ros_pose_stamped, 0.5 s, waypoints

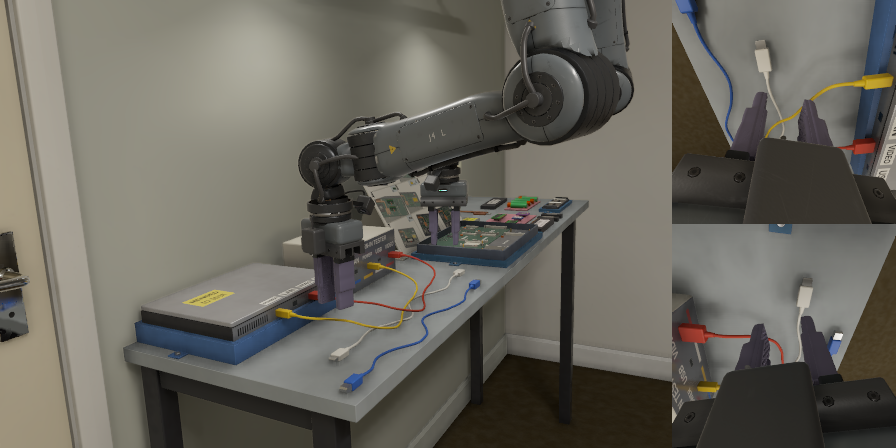R 301 -253 83, 0 0 -100, -96 -29 0, 34. L 303 184 84, 0 0 -100, 95 -31 0, 34. Base. Camera -188 931 374, 53 -82 -19, -84 -53 -6
right_pose: {position: {x: 0.3012, y: -0.2535, z: 0.0830}, orientation: {x: -0.805, y: 0.594, z: 0.001, w: 0.002}}
right_gripper: {position: 0.0340}
left_pose: {position: {x: 0.3032, y: 0.1840, z: 0.0841}, orientation: {x: 0.810, y: 0.587, z: -0.001, w: 0.000}}
left_gripper: {position: 0.0340}
base: {forward: 0.0000, left: 0.0000, turn_left: 0.000}

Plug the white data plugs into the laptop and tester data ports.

right_pose: {position: {x: 0.2780, y: -0.2624, z: 0.0645}, orientation: {x: -0.700, y: 0.714, z: 0.001, w: 0.000}}
left_pose: {position: {x: 0.2824, y: 0.2108, z: 0.0648}, orientation: {x: 0.714, y: 0.701, z: 0.000, w: -0.001}}
base: {forward: -0.0003, left: 0.0002, turn_left: 0.000}
